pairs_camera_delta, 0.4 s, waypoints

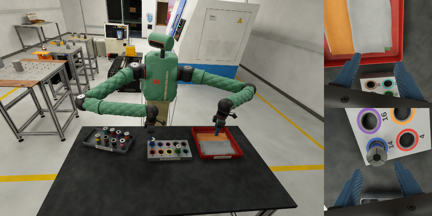R -81 194 1086, -8 83 56, 4 56 -82, 54. L 371 157 1053, -7 83 55, -22 53 -82, 56. Base. Camera 1747, 7 -83 -56

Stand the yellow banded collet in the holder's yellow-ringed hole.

R: position x=-147 y=-27 z=-10 rotation rx=+0.0 ry=+0.5 rz=+0.2 | L: position x=-1 y=-1 z=+0 rotation rx=+0.0 ry=+0.1 rz=-0.1 | base forward=+0 left=+0 turn_left=+0.0
